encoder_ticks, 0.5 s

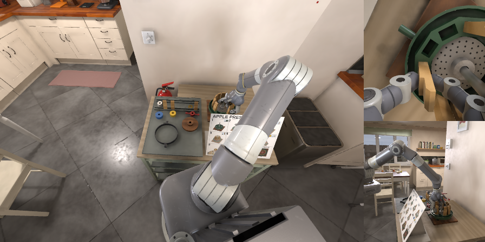R joints 61 53 24 86 -36 49 -49, 520 -436 111, 7 1 -100, 99 11 7, 10, tips 0 -18 175, 30 99 175, 0 15 177, -30 95 176. Torso joints 828. Base. Camera 8 132 907, 55 -20 -81, -34 -94 0
2741,2655,2315,3032,1640,2609,1488,10,0,-18,175,30,99,175,0,15,177,-30,95,176,828,0,0,2048

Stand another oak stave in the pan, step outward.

2741,2655,2316,3032,1640,2609,1488,18,0,-23,175,30,99,175,0,20,178,-30,95,176,828,0,0,2048
